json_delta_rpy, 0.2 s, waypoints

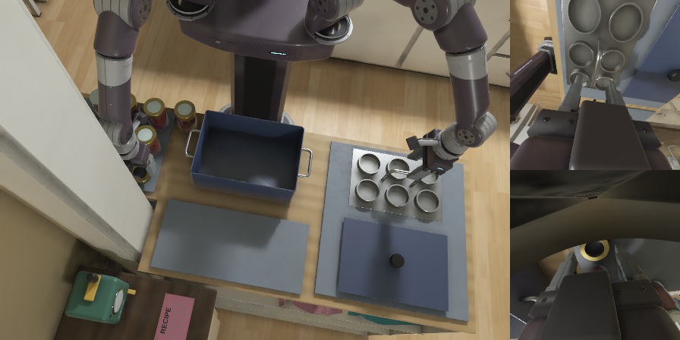R 490 -253 55, -1 0 -100, 2 -100 0, 72. L 378 473 138, 0 -17 -99, 100 0 -1, 46. Base. Camera 869 96 1080, -39 -3 -92, -18 98 4

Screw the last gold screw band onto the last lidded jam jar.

{"right": {"position": {"x": 0.2, "y": -0.5, "z": -8.7}}, "left": {"position": {"x": -0.1, "y": -0.1, "z": 0.1}}, "base": {"forward": 0.1, "left": 0.0, "turn_left": 0.0}}
